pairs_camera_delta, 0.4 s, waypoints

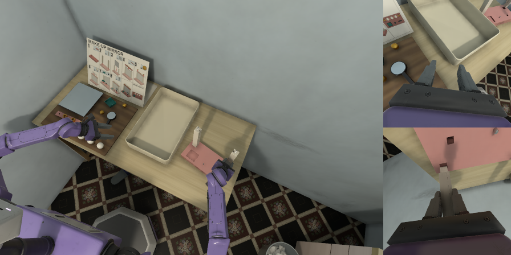R 186 183 1070, 40 -18 90, -80 -56 24, 27. L -429 23 1095, 63 10 77, 35 85 -40, 52. Base. Camera 1935, 4 -44 -89

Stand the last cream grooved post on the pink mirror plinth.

R: position x=-2 y=+6 z=+8 rotation rx=+0.3 ry=+0.4 rz=-0.2 grip=-27 | L: position x=+0 y=+0 z=+0
